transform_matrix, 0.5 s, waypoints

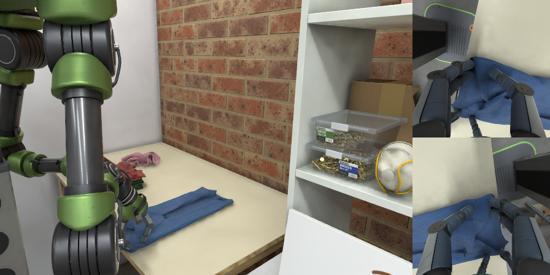R 232 -95 23, 0 0 -100, -98 22 0, 27, tips 0 -22 145, 12 21 146, -12 22 146. L 244 61 24, 0 0 -100, 99 13 0, 27, tips 0 22 146, 12 -22 147, -12 -22 147. Base. Camera -179 -847 587, 66 70 -27, 72 -69 0
right matrix: -0.217 -0.976 -0.003 0.232 -0.976 0.217 0.001 -0.095 0.000 0.003 -1.000 0.023; gripper: 0.027; thumb: 0.000 -0.022 0.145; index: 0.012 0.021 0.146; middle: -0.012 0.022 0.146
left matrix: -0.133 0.991 -0.002 0.244 0.991 0.133 0.004 0.061 0.004 -0.002 -1.000 0.024; gripper: 0.027; thumb: 0.000 0.022 0.146; index: 0.012 -0.022 0.147; middle: -0.012 -0.022 0.147
base: 0.000 0.000 0.000

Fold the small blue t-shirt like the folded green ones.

right matrix: -0.217 -0.976 -0.003 0.232 -0.976 0.217 0.001 -0.095 0.000 0.003 -1.000 0.021; gripper: 0.026; middle: -0.012 0.021 0.146
left matrix: -0.133 0.991 -0.002 0.244 0.991 0.133 0.004 0.061 0.004 -0.002 -1.000 0.018; gripper: 0.026; index: 0.012 -0.021 0.147; middle: -0.012 -0.021 0.147
base: 0.000 0.000 0.001
